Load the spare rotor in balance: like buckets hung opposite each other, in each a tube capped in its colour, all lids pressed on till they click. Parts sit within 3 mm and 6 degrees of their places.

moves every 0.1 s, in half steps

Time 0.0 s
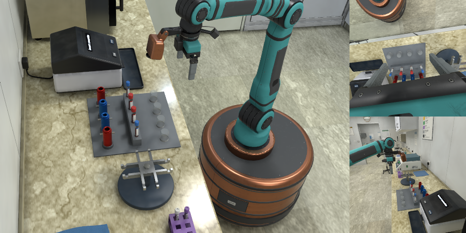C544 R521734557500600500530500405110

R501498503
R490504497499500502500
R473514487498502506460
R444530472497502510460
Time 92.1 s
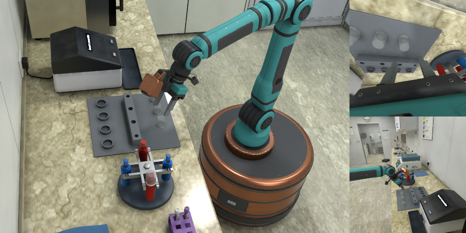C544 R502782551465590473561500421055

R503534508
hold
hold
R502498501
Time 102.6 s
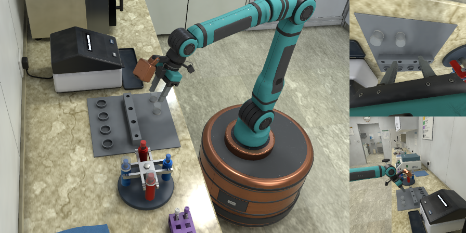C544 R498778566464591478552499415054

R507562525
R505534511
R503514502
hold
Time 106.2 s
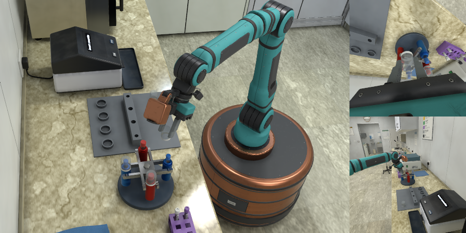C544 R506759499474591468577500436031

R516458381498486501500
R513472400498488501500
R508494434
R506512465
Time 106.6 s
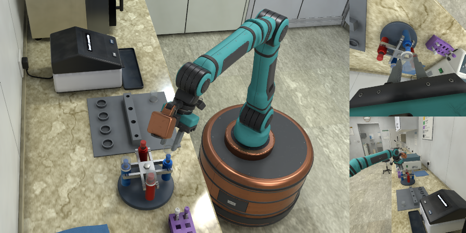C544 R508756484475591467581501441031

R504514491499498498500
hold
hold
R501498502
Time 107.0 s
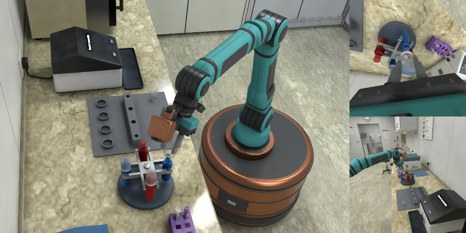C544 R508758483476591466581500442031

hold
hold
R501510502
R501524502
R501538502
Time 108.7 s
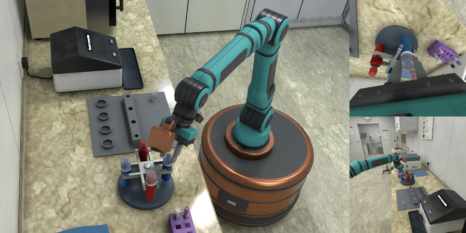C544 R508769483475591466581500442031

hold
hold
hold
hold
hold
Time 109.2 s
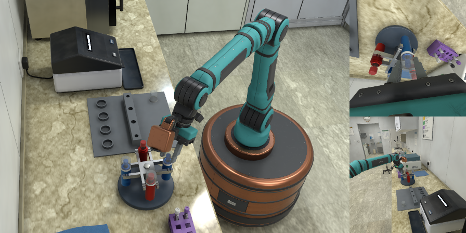C544 R508768482476591466581500442031

R502498503
R502500503
hold
R501500502500500500516
hold
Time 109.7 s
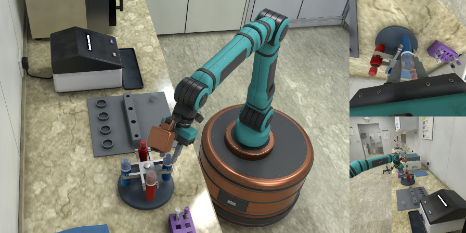C544 R508769482476591466581500442044

hold
hold
R500492504
R500466504
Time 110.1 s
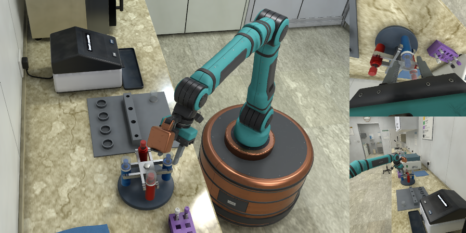C544 R508769482476591466581500442047

R500434504
R501398509500504500500
R498376520500508500508
R495374545500512500500
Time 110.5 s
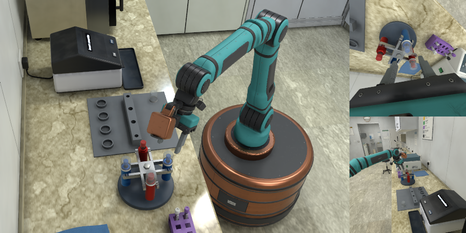C544 R508753484475591467580500440055

R491386575500516500500
R488418604500516500500
R487452627500518500500
R484488639500518500500
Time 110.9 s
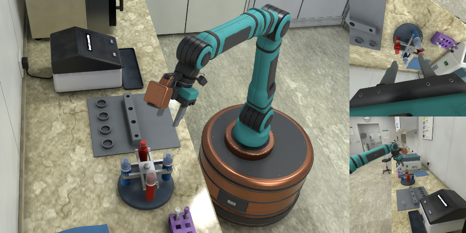C544 R506740501472591469574499432055

R482514643501518502500
R482534642501518502500
R483546639501518502500
R485554635500518500500
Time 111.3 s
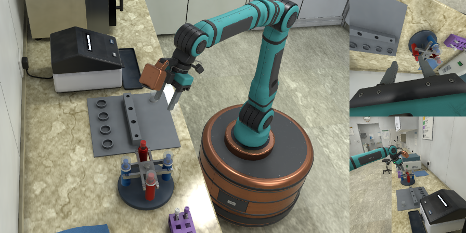C544 R503745521469591472567500426055

R485560634500520500500
R485562634500520500500
R485564634501520501500
R486564631502518501500
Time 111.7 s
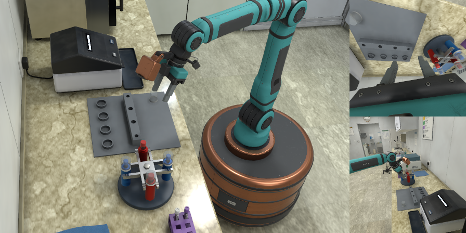C544 R500755543466591475559499419055

R485566631502518501500
R486566631502518501500
R484566631502518501500
R486566630503518500500
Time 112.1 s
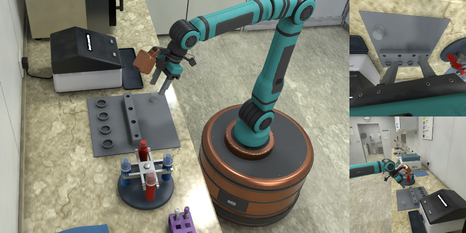C544 R498767564464591479550499413055

R484568627503516499500
R487574613503516499500
R491576593500514500500
R494570559
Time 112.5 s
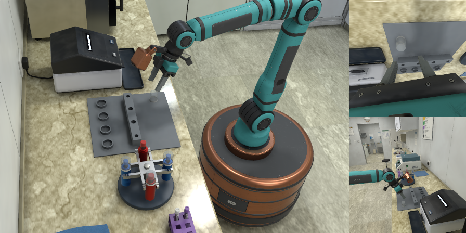C544 R495780585462591482541499409055

R497556530
R501532512502502501500
R503514504
hold
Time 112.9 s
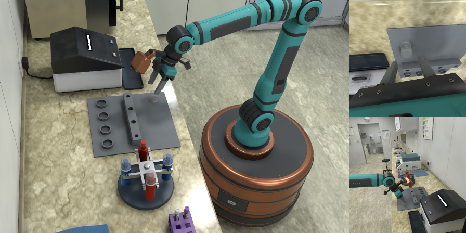C544 R495786587462591483540500408055

hold
hold
R500512500
R500528500
R502546501
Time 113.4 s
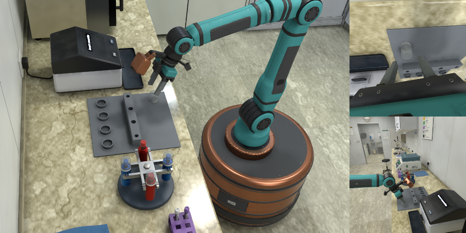C544 R495788587462591483540500408055

R502552501
R502544501
R502530501
R502514501
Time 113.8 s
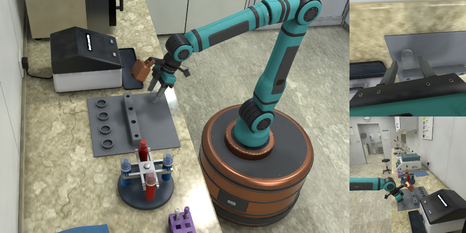C544 R494795587462591483540500408055

hold
hold
R502498501500500500460
R502498501500500500460
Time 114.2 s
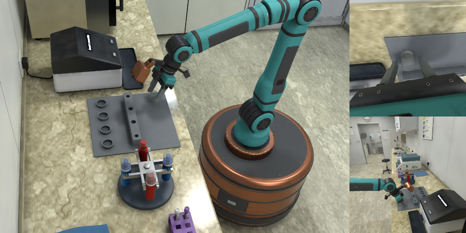C544 R495797587462591483540500408055

R502498501500500500460
R502498501500500500466
R501494498
R502474496
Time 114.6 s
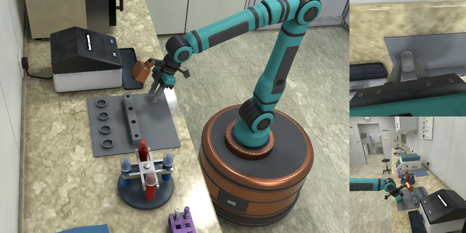C544 R495797587462591483540500408031

R501450489500496500500
R501424464500492500500
R496414435500488500500
R493418403500486500500
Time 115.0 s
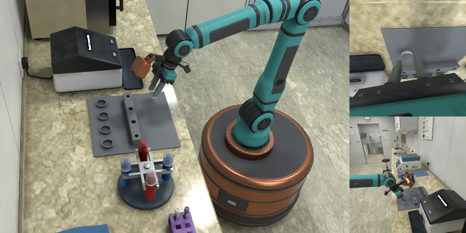C544 R494787582463591482543500410031

R492432383500486500500
R493442373497484501500
R493448371497484501500
R494450370497482501500
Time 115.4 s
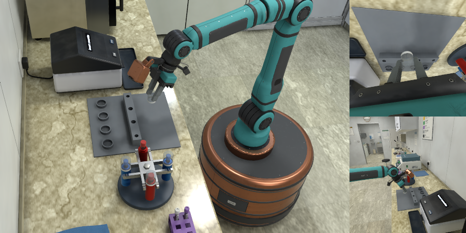C544 R493778565464591480550500413031

R492450369500482500500
R493450369500482500500
R492450371500482500500
R491452370497482500500
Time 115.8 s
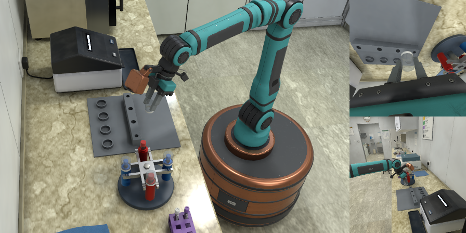C544 R491770543466591477558501419031

R491452370497482500500
R492452370497482500500
R493452370497482500500
R493452373497484500500
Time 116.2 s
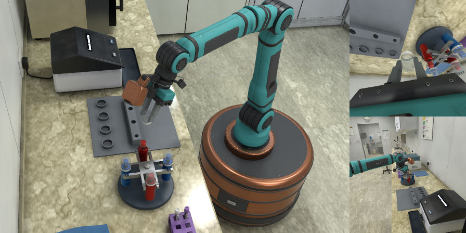C544 R490761519469591473567500426031

R494454375499486501500
R494464391499488501500
R495480410500490500500
R497500444
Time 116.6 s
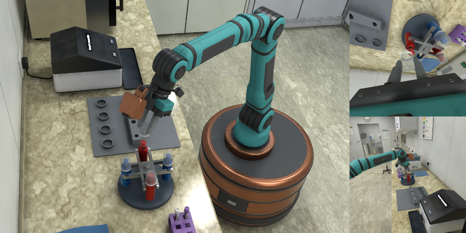C544 R488755499471591470572501431031

R500514472499496498500
R501514492
hold
hold
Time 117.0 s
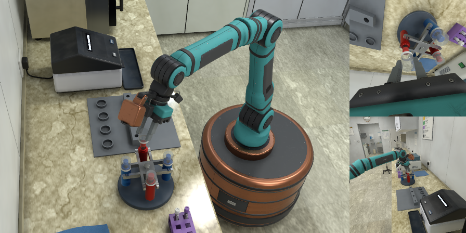C544 R488758495472591470574500432031

hold
R500510503
R498524504
R498538504
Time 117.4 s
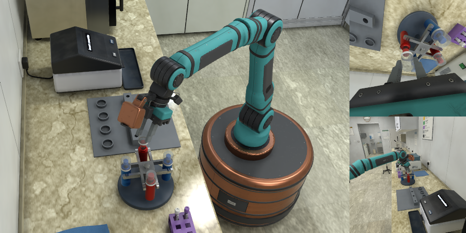C544 R488759495472591469574500432031

R501542504
R503538503
R503530503
R503524503
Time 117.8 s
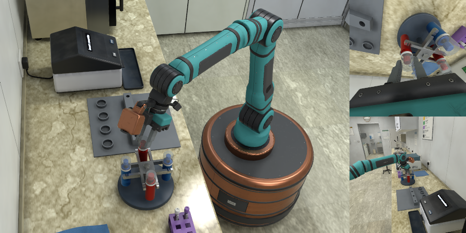C544 R488767495472591469574500432031

R501522502
R501524502
R498526501
R498526501
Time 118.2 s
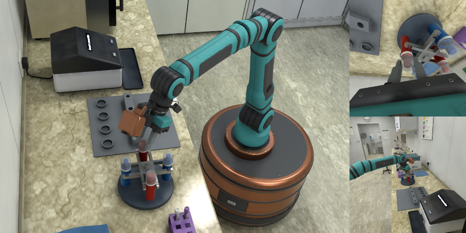C544 R488769496471590469573500432031

R500522500502500499500
R500508500
R501492502
R501490502
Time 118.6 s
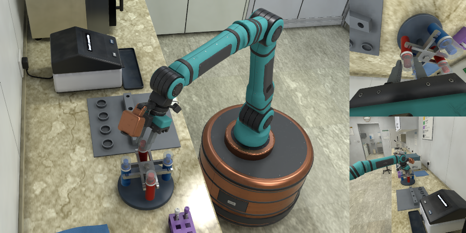C544 R488769496472591469573500432031

hold
hold
hold
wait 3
R501498502
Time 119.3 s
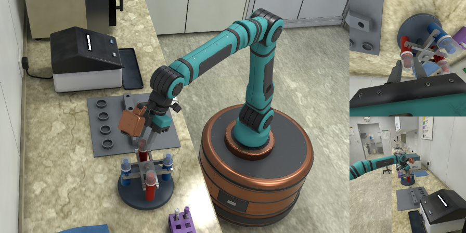C544 R488768496472591469574500432031

R501500502
R501502502
R501500504500500500516
hold
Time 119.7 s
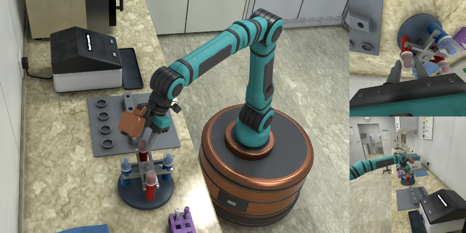C544 R488769496472591469574500432045

hold
R501496502
R501492502
R501466502
R503436503500500500540
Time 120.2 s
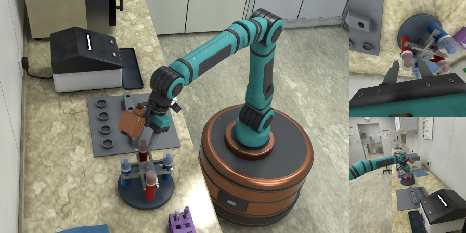C544 R488768496472591470573500432047

R510400512498500501540
R520380522500500500540
R534386539500500500529
R544408549500500500500
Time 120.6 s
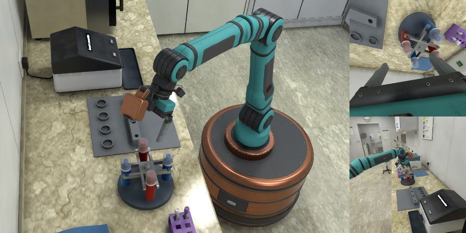C544 R490751498472591469573500432110

R543448547
R533478538
R518496522
hold
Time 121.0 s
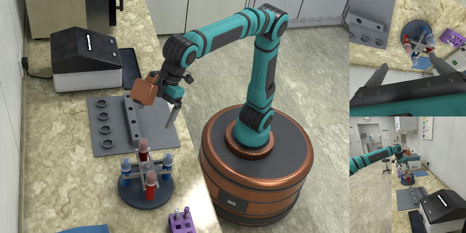C544 R496745504472591469574500432110

R504498505
hold
hold
hold
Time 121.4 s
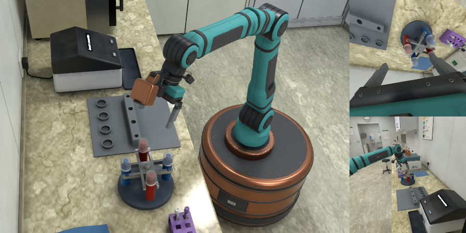C544 R496745505472591469574500432110

hold
R501496504
hold
hold
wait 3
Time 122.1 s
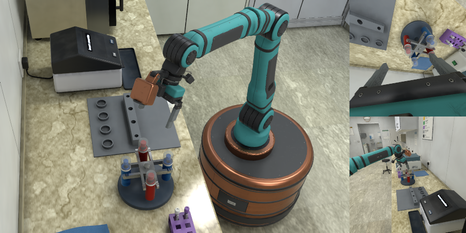C544 R496745505472591469574500432110

hold
hold
hold
hold
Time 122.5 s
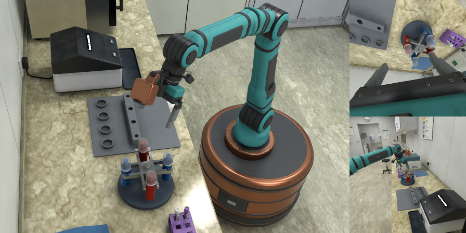C544 R496745505472591469574500432110

done
